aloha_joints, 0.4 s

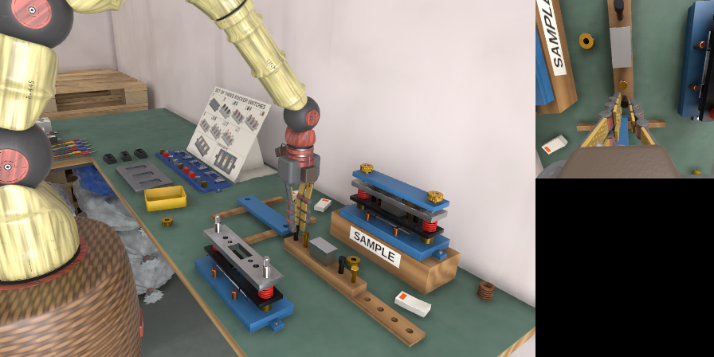R joints -14 18 38 85 0 38 88, 588 137 79, 0 0 -100, -96 -28 0, 14. Torso joints 301. Base. Camera 248 -696 570, 28 88 -38, 96 -29 2
[-0.241, 0.312, 0.665, 1.490, -0.005, 0.668, 1.531, 0.10, 0.301, 0.000, 0.000, 0.000]

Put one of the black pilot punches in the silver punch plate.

[-0.241, 0.221, 0.617, 1.523, -0.005, 0.773, 1.529, 0.00, 0.301, 0.000, 0.000, 0.000]
